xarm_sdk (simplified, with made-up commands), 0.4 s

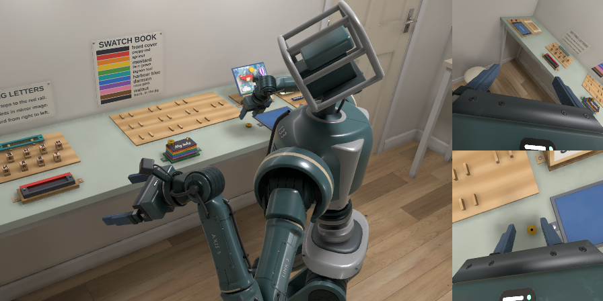R 378 -511 56, 39 -34 -86, -64 -77 1, 52. L 367 429 315, 88 0 -48, 9 -98 17, 110. Base. Camera -64 1063 934, 26 -80 -54, -93 -36 7
right.set_servo_cartesian([378.0, -511.1, 56.3, 179.3, -31.2, -39.7])
right.set_gripper_position(400)
left.set_servo_cartesian([366.9, 429.1, 314.6, 160.1, -59.6, 22.7])
left.set_gripper_position(850)
base.move(0.0, 0.0, 0.0)

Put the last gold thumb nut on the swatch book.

right.set_servo_cartesian([373.4, -511.3, 38.5, 179.3, -31.1, -39.7])
right.set_gripper_position(323)
left.set_servo_cartesian([366.9, 429.2, 314.5, 160.0, -59.6, 22.7])
base.move(0.2, 0.0, 0.0)
